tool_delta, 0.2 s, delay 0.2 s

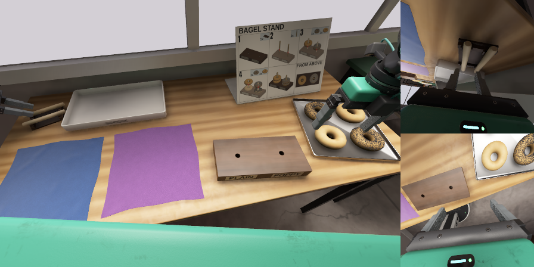R 349 324 274, -1 100 0, 100 1 -4, 110. L -653 469 468, 61 71 35, -51 1 86, 38. Base. Camera 540, 0 80 60, 100 0 0

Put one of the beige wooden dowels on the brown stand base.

L500497511499500499500 B500500500
